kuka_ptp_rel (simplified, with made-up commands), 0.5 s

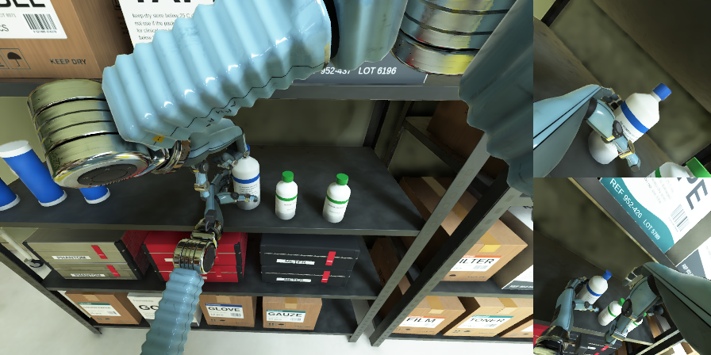R joints 130 18 -90 104 -107 99 -56, 457 129 258, 16 -8 -98, 95 -25 18, 72, tips 16 23 126, 16 156 127, 7 69 81, -9 63 72, -21 61 62. L joints 8 3 -1 105 9 -20 79, 613 132 91, 58 -81 -7, -81 -58 -5, 108, tips 16 -21 126, 25 -155 128, 6 -155 127, -12 -154 123, -28 -155 103. Torso joints 435. Camera 122 9 493, 80 8 -60, 10 -99 0

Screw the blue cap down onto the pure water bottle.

R: PTP_REL {A1 -0.08, A2 0.04, A3 -0.06, A4 0.03, A5 -0.05, A6 -0.05, A7 0.03}
L: PTP_REL {A1 -10.57, A2 8.48, A3 1.92, A4 13.36, A5 7.60, A6 -2.83, A7 1.66}
L: SET_thumb({thumb_x -0.1, thumb_y -2.2, thumb_z 1.2})
L: SET_middle({middle_x 1.1, middle_y 1.1, middle_z 0.0})
L: SET_little({little_x -0.4, little_y -1.9, little_z -1.8})
